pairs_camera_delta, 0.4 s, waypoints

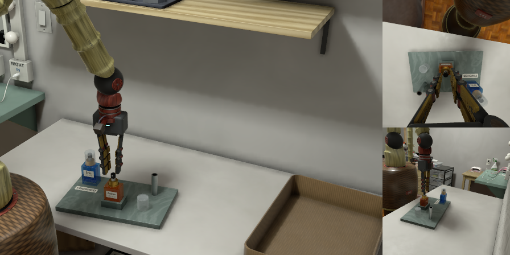R -238 117 1644, -3 89 45, -98 -12 18, 23. Camera 990, 3 -90 -44

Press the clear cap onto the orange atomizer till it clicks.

position x=+8 y=-12 z=-8 rotation rx=-0.2 ry=+6.4 rz=+0.7 grip=+23
